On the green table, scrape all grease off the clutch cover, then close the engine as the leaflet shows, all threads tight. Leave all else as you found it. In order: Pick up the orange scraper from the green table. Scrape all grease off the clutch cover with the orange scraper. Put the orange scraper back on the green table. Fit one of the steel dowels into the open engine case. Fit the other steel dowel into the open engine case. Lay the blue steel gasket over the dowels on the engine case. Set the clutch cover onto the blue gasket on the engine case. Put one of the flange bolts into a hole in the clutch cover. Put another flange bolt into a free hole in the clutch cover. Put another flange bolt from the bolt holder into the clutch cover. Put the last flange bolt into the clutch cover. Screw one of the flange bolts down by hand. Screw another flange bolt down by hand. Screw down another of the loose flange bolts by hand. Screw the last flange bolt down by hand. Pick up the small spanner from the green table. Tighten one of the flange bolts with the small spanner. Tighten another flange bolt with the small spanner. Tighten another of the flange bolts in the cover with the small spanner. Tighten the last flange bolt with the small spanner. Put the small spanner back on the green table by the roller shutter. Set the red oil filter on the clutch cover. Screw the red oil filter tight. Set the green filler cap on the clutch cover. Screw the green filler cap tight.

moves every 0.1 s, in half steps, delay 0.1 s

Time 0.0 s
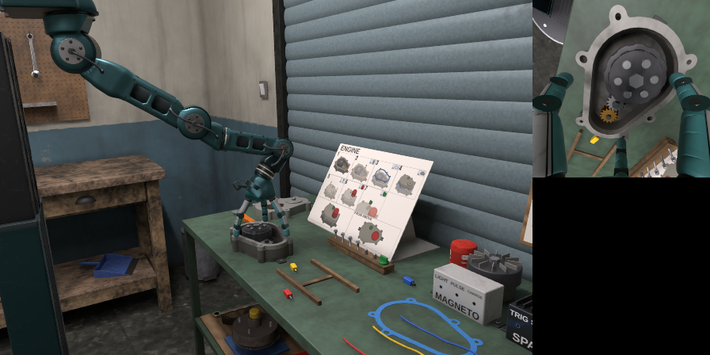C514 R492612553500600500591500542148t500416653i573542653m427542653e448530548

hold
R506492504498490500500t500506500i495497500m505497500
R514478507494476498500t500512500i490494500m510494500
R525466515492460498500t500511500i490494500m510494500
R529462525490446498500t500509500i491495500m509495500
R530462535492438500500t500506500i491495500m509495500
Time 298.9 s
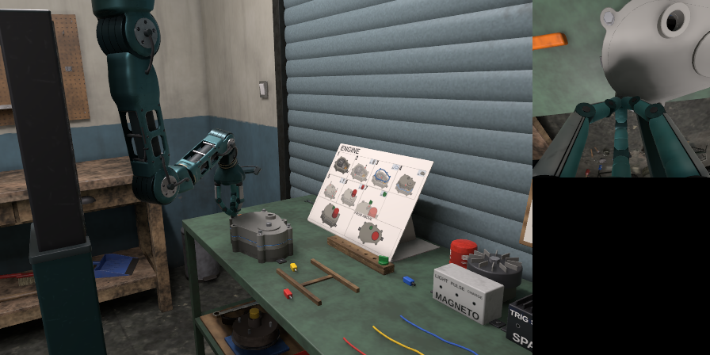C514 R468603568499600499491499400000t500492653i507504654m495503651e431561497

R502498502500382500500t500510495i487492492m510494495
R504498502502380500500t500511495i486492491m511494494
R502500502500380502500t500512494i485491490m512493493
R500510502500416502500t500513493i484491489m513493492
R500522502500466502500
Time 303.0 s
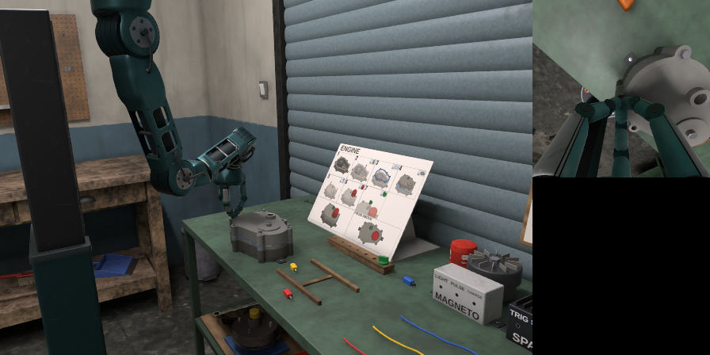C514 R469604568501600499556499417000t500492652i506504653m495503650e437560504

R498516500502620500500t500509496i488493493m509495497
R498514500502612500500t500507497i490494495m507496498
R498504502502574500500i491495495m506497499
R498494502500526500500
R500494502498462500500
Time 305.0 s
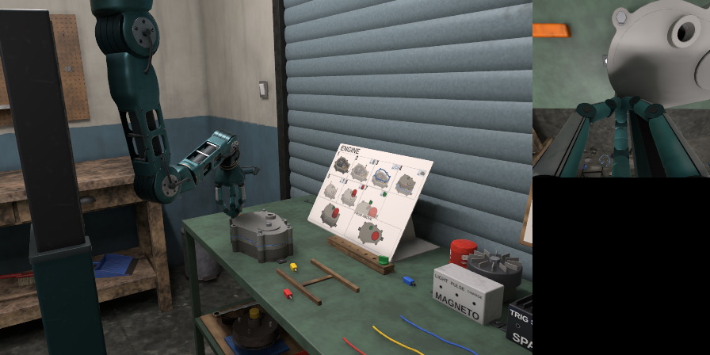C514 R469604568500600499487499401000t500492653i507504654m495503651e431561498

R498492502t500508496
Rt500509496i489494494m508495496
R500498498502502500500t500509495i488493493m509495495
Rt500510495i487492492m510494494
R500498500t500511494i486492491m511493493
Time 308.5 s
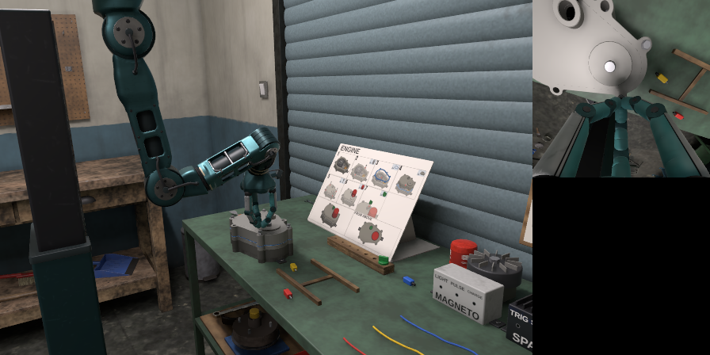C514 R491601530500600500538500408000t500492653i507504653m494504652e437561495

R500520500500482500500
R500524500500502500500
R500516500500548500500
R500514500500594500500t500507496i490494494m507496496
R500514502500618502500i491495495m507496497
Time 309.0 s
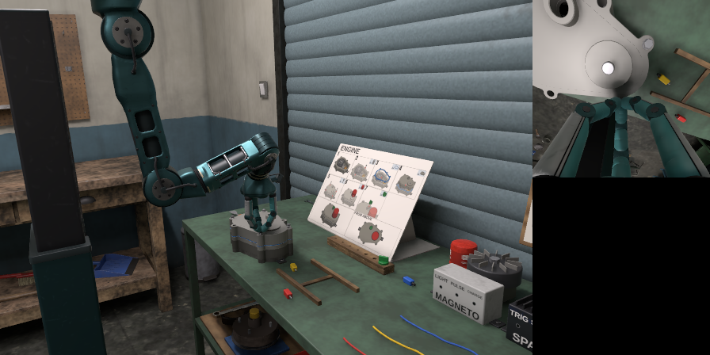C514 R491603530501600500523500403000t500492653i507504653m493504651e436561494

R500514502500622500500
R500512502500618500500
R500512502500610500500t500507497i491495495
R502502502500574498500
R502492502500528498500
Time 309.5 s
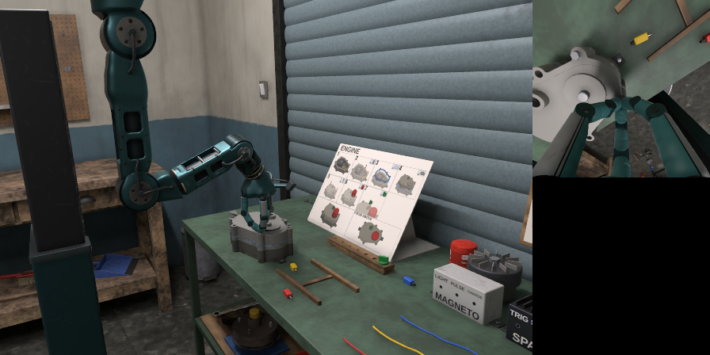C514 R491603530500600500429499430000t500492653i507504653m494504651e423562489

R500490502500470500500i490494495m508496497
R500494500500420500500t500508496i489494494m509495496
R500498498500392500500t500509496i488493494m510494495
R502498500500382500500t500510495i487493492m511494494
R502498502502380500500t500511495i486492492m512493494
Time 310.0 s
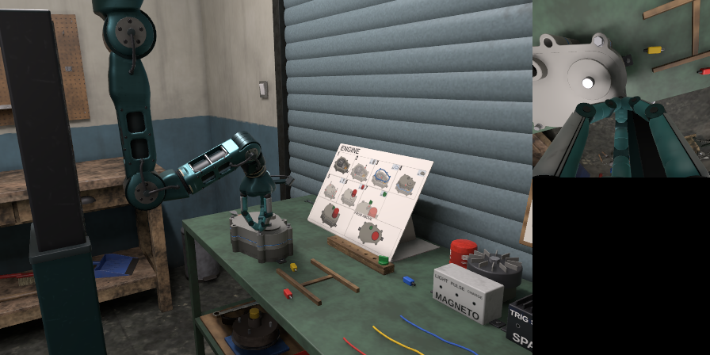C514 R491602530500600499476499403000t500492653i506504653m494503652e426562491

R502500502500382502500t500512494i485491491m513493493
R502508500500416502500i484491490m514492492
R502520500500464502500t500513493m514492491
R500520498500526502500t500505497i493496496m505497497
R500518500498582500500
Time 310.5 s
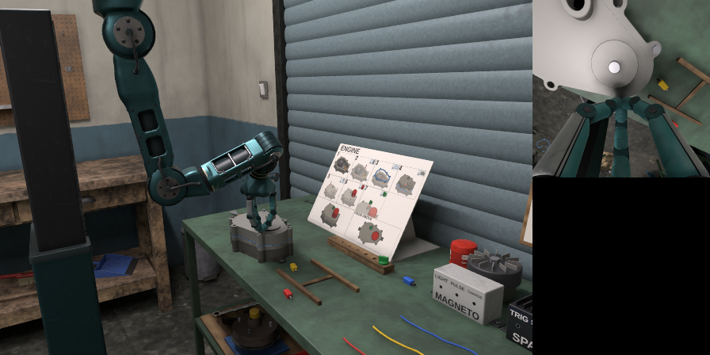C514 R491603530501600500543500410000t500493653i506504654m495503651e438561495

R500518500498614502500t500515491i481489486m516491490
R500518500498622502500t500515492i481489487m515492491
R500516500500620500500t500512494i485491490m511493494
R498516500500616498500t500512494i484491490m512493494
R500508502500588498500t500513493i483490489m513492493
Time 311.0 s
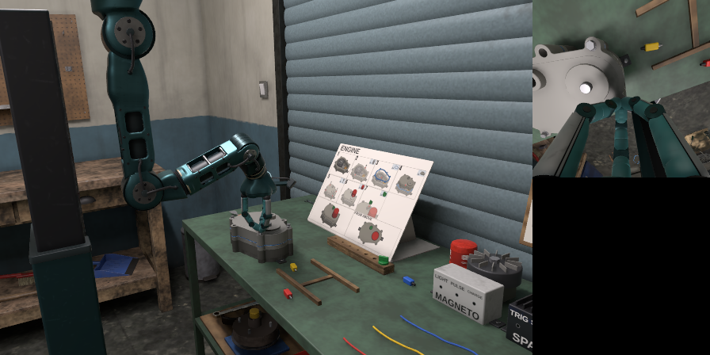C514 R491603530500600500446500416000t500493653i506504653m495503650e425562491

R500498502500542498500t500514492i482490488m514492492
R500492502500488500500t500515492i481489487m515491491
R500494502500434500500i480488486m517490489
R500496500500398500500t500516491i479488485m518490488
R500498498500384500500t500517490i478487484m519489487
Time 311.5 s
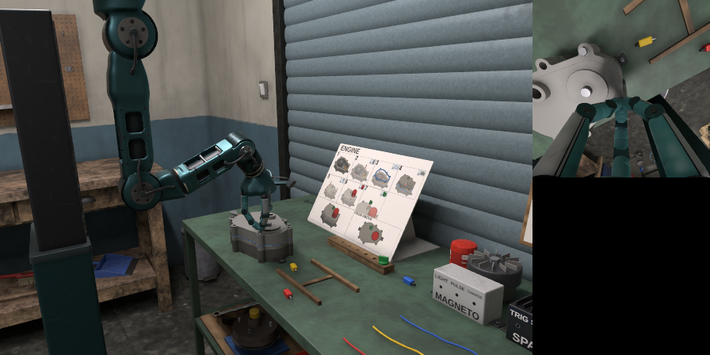C514 R491602530500600499450499414000t500493653i506504653m495503651e423562490

R504498500500380500500t500518489i477487483m520489486
R504500502500380500500i476486482m521488485
R502506502500402502500t500519488m522488484
R502516500500448502500t500517489i477487483m520489486
R500520500500508502500t500511494i485492490m512493493
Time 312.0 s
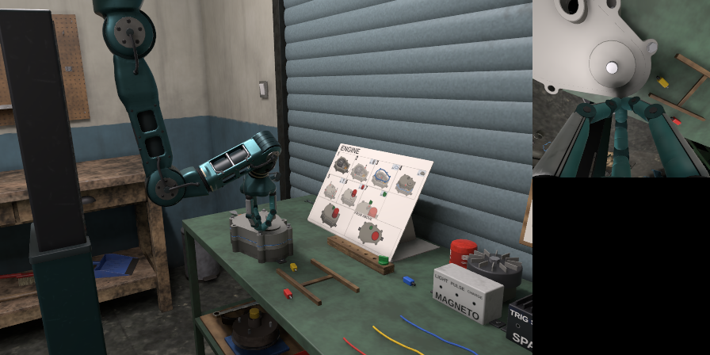C514 R491603531501600500544499410000t500493653i506503653m495503651e437561495

R498516498500568500500t500509495i488493492m509495495
R498516498498606502500t500518489i477487482m520489486
R498516500498620502500t500521487i474485479m522487484
R498516500498620500500t500517491i478488485m518490489
R498516500500618500500
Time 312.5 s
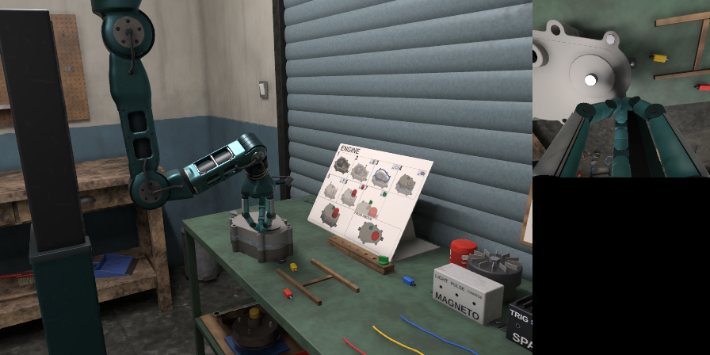C514 R491603530500600499472499404000t500493652i506503653m496503650e428562492

R498512502502600498500t500518490i477487484m519489488
R498500502500558498500
R498492502500506500500t500517490i478487484m518490488
R500494502500448500500t500518490m520489487
R502496500500406500500t500518489i476486482m521488485
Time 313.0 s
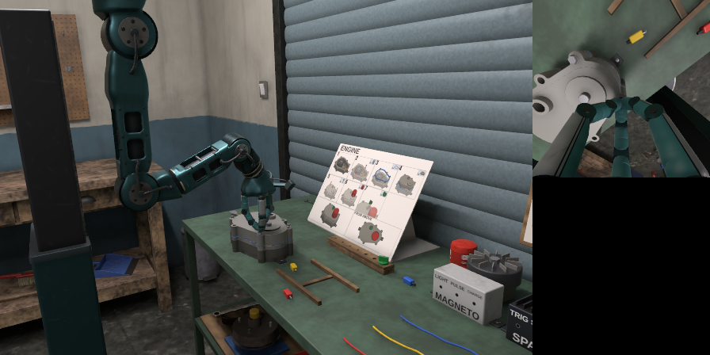C514 R491602530500600499437499422000t500493653i506503653m495503651e422562489

R502498500500388500500t500517490i478487484m519489487
R502498500500382500500t500516491i480488486m517490489
R502498500500380500500i479488485m518489488
R504502502502390502500t500517490i478487484m519489487
R502514502500434502500t500518489i477487482m520488485
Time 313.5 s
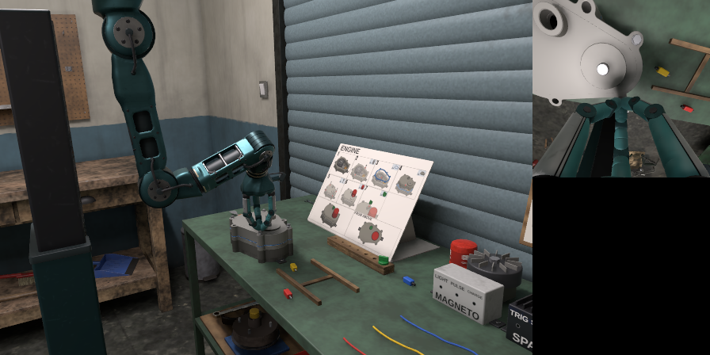C514 R491602530501600500528499404000t500493653i506504653m495503651e433561493

R500520500500488502500t500511494i485491490m512493493
R498516498500550500500t500504498i494496496m503498499
R498516498498598500500t500511494i485492490m511494494
R498516500498620502500t500507496i490494494m506497498
R498516500500622502500
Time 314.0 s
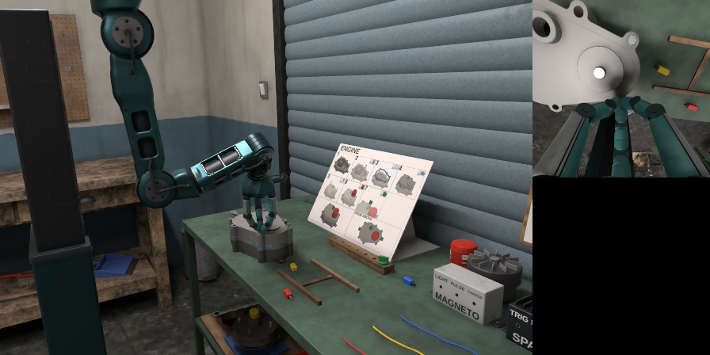C514 R491603530500600499488500401000t500492653i507504653m495503650e429562492

R498516500500618500500
R498516502500608500500
R498514504500570498500
R500514504500528498500
R500514504
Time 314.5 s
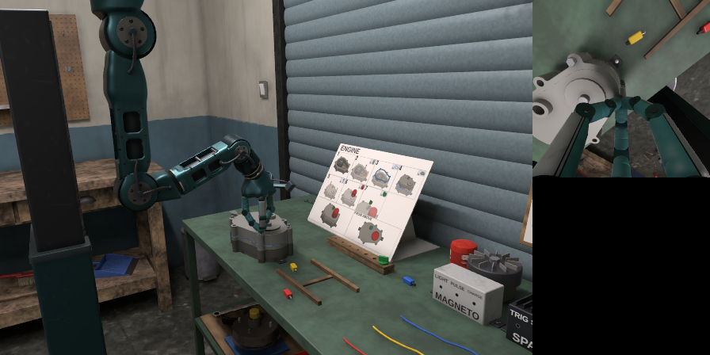C514 R491603530500600500425500434000t500492653i507504654m496503650e422561489

hold
hold
R500504504
R500494504500496502500
R500492502500460502500t500508497
R500494500500416500500t500509496i489494494m508495496
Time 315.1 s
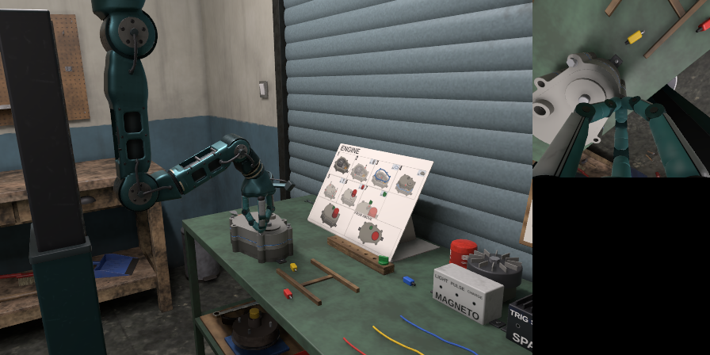C514 R491603530500600500425500433000t500492653i507504654m495503651e422562489

R500498500500390500500i488493493m509495495
R502498500500382500500t500510495i487492492m510494494
R502498500502380500500t500511494i486492491m511494493
R502500502502382500500t500512494i485491491m512493493
R502510502500420502500t500513493i484491489m513492492
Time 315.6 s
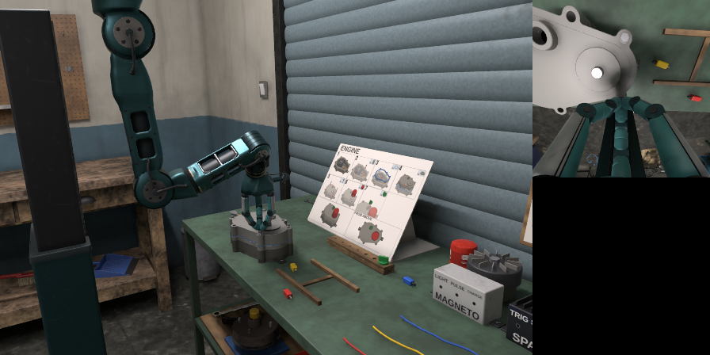C514 R491602530501600499511499401000t500492653i507504654m495503652e432561493

R502520500t500508496i489494494m508496496
R500518498498534500500t500504497i494496496m504498498
R500518498498588500500t500511494i485492491m511494494
R498516500500616502500t500515492i481489487m515491491
R500516500500622502500t500510495i487492492m509495496
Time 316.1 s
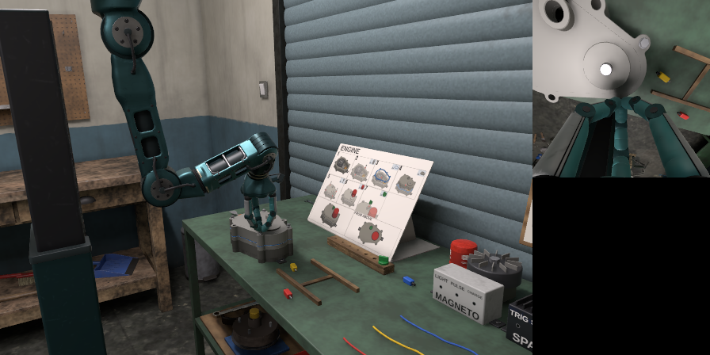C514 R491603530501600500517500402000t500492653i507504654m495503650e434561494

R498516500500618500500t500508497i490494494m506496498
R498516500498614498500t500509496i489493493m508496497
R498508502500584498500t500508496i490494494m506496498
R500496502500538500500
R500492502500482500500t500508496
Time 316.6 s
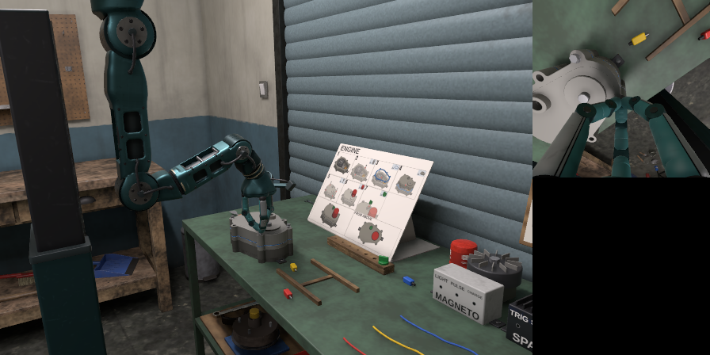C514 R491603530500600500427500431000t500492653i507504654m495503651e422561489

R500494502500428500500t500509496i489493494m508495496
R500498500500396500500t500510495i487493493m510494495
R500498500500384500500i486492492m511494494
R502498500502380500500t500511494i485492491m512493493
R504500500502380500500t500512493i484491489m513493492
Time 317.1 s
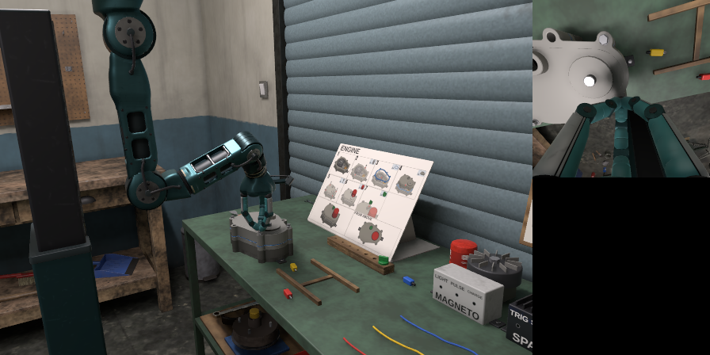C514 R491602530500600499482499402000t500492653i507504654m495503652e428562492

R504506500500408500500t500513493i483490489m514492491
R502518502500454502500t500511494i486492491m511494493
R500520500500514502500t500504497i494496496m504498498
R498518498498572500500t500507496i491495494m506496497
R498516500498610502500i490494494
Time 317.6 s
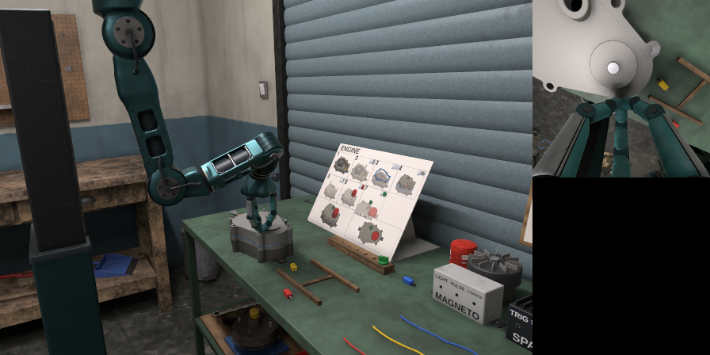C514 R491603530501600501539500408000t500492653i507504654m495503651e437561495

R498516500498622502500
R498516500500620500500
R498516500500616500500
R498510502500596498500
R500500504500552498500
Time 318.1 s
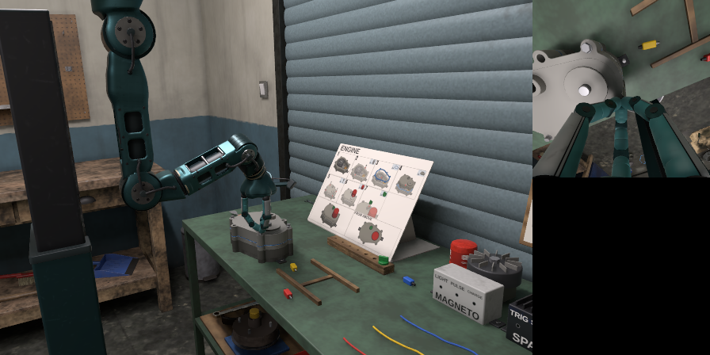C514 R491603530499600500441500419000t500492653i507504654m495503650e423562490

R500492504500500500500
R500492502500444500500m507496497
R500496500500404500500t500509496i488493493m509495496
R500498498500386500500t500510495i487493492m510494495
R502498500502380500500t500511495i486492492m511494494
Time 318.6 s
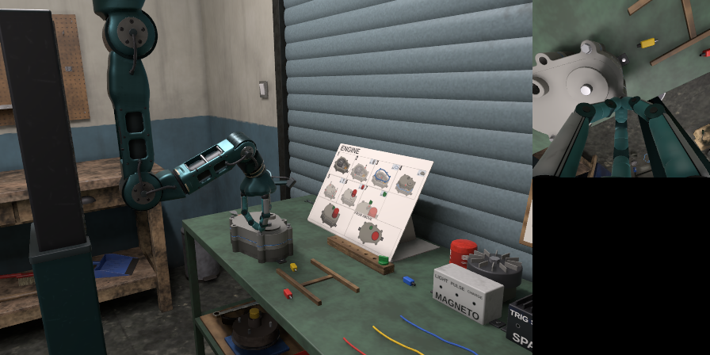C514 R491602530499600499455499411000t500492653i507504654m495503652e424562490

R504500500502380500500t500512494i485491491m512493493
R504504502500394500500i484491490m513493492
R502514502500438502500t500512493
R500520500500496502500t500505498i493496496m504498498
R498518498498558500500t500506497i492496495m504497498
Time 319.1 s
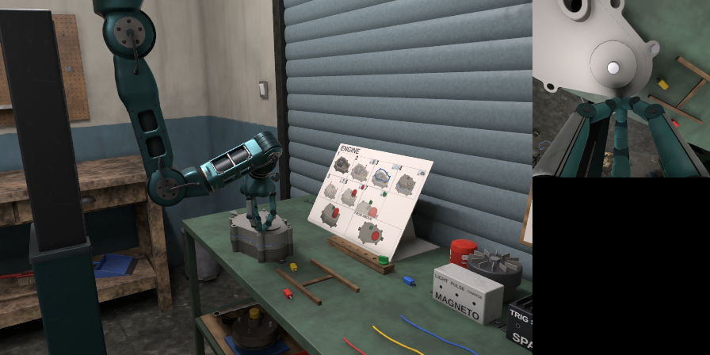C514 R491603531500600500545500411000t500493653i506504654m495503651e438561495

R498518498498602500500t500508496i490494494m506496497
R498516500498620502500t500508496
R498516500500620502500
R498516500500616500500
R498514500500606498500m506496498
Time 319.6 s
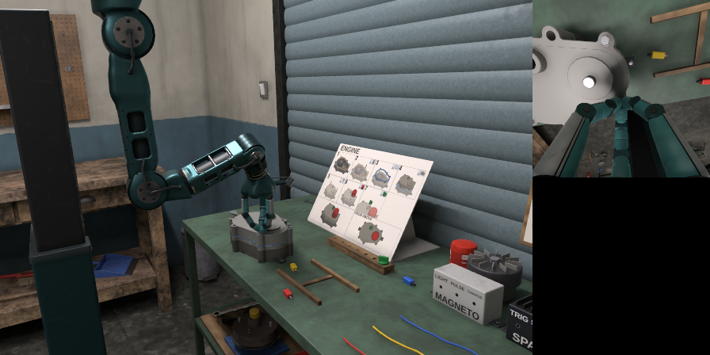C514 R491603530500600499465499406000t500492653i507504654m495503650e426562491

R498502502500566498500
R498492502500518500500
R500492502500460500500
R502496500500412500500t500508496i489494493m508495496
R502498498500388500500t500509495i488493492m509495495
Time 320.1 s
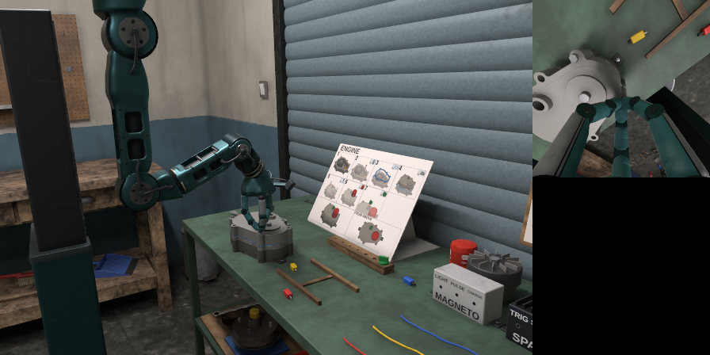C514 R491602530499600499434499425000t500492653i507504654m494503652e422562489

R502498500502382500500t500510495i487492492m510494495
R502500502502380500500t500511494i486492491m511493493
R504502502500386500500t500512494i485491490m512493493
R502510502500424502500t500513493i484491489m513492492
R500520500500476502500t500511494i485491491m512493493
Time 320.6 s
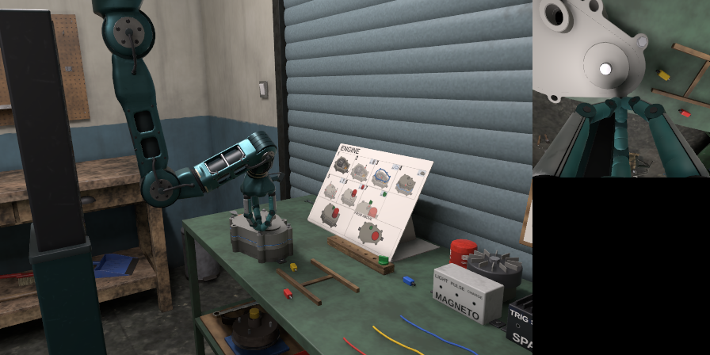C514 R491602530501600500534500406000t500493653i506504654m495503652e436561494

R498518498498540500500t500504498i494496497m503498499
R498516498498592500500t500507497i491495495m506497498
R500516500498616502500t500508496i490494494
R500516500500622502500
R498516500500620500500
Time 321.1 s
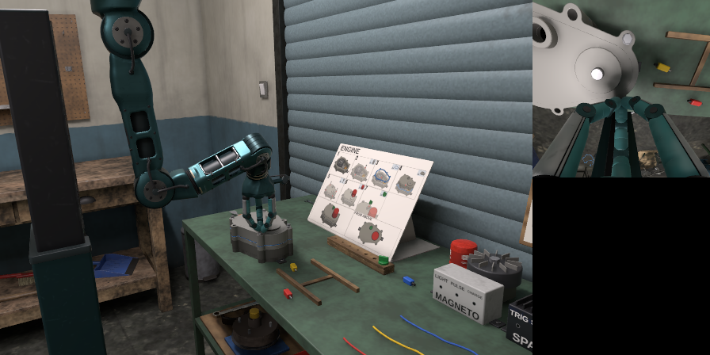C514 R491603530500600499493499400000t500492653i507504654m496503650e430562492

R498516500500612498500
R498506502500578498500
R500496502500534500500
R500492502500476500500
R500494500500424500500i489494494m507496496
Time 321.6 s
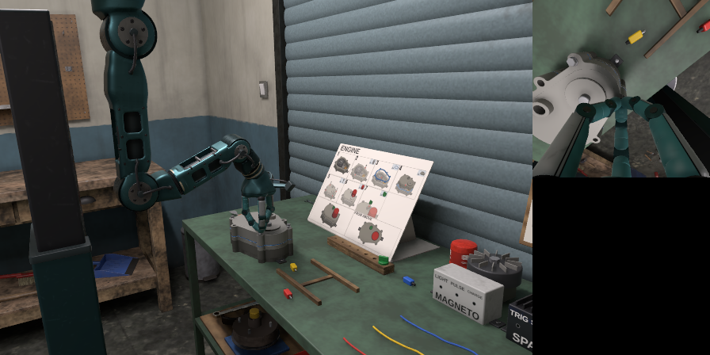C514 R491603530500600500425500434000t500492653i507504654m495503652e422562489

R500496500500394500500t500509495i488493493m509495495
R502498500500384500500t500510495i487493492m510494494
R502500500500380500500t500511495i486492492m511494494
R502500502500380500500t500512494i485491490m512493493
R502508502502410502500i484491489m513493492
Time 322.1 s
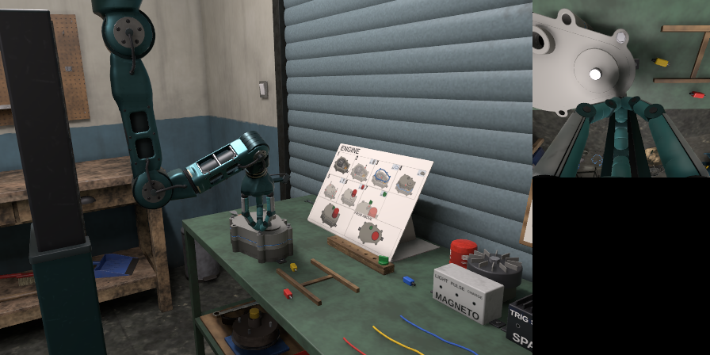C514 R491602530500600499507499400000t500492653i507504654m495503652e432562493

R502518500500458502500t500509495i488493492m509495495
R500518498500522500500t500504497i494496496m504498498
R500518498498580500500t500509495i488493492m509495495
R500516498498612502500t500514493i482490489m514492493
R500516500498622502500t500510496i488493493m508495497
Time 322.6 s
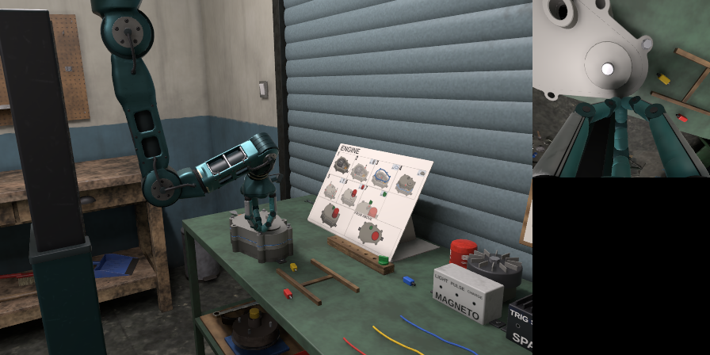C514 R491603530501600500521500402000t500492653i507504654m496503650e434561494

R500516500500620500500t500508496i490494494m506497498
R498516500500614498500
R500516502500590498500t500508496
R500514502500548500500
R500514502500516500500
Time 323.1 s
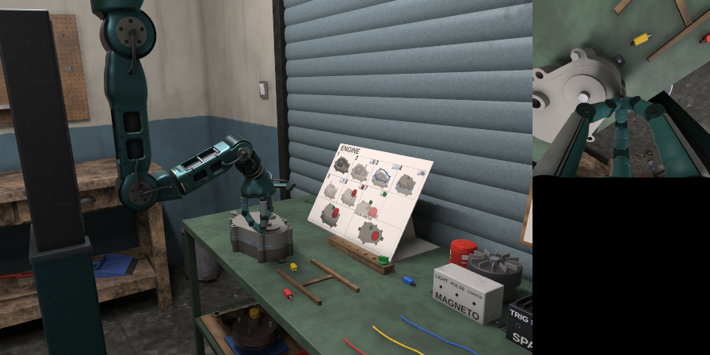C514 R491603530500600500429500430000t500492653i507504654m495503650e422561489

hold
hold
R500502502
R500492502500494500500
R500492502500454500500
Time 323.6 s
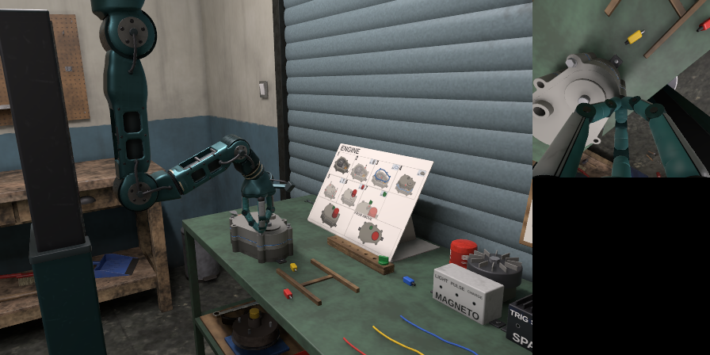C514 R491603530500600500424500435000t500492653i507504654m495503651e422561489

R500496500500412500500i489494494m508495496
R502498500500390500500t500509495i488493493m509495495
R502498500500382500500t500510495i487492492m510494494
R502498500500380500500t500511494i486492491m511493493
R502502502500386502500t500512494i485491490m512493493
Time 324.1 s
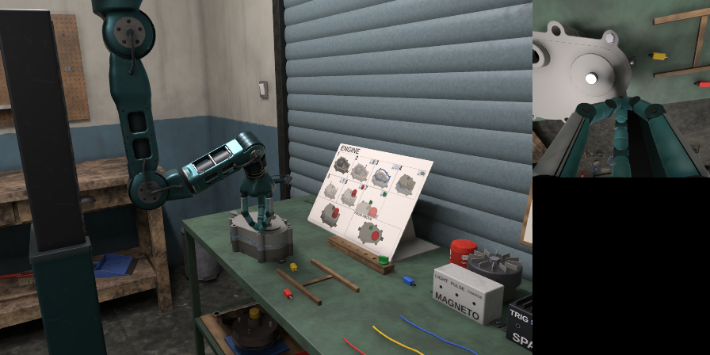C514 R491602530500600499491499400000t500492653i507504654m495503652e429562492

R502512502500424502500t500513493i483490489m513492492
R502520500500476502500t500508496i490494494m507496496
R500518498500538500500t500504498i494496497m503498499
R498516498498590500500t500512493i484491489m512493493
R498516498498616502500t500511494i486492491m510494495
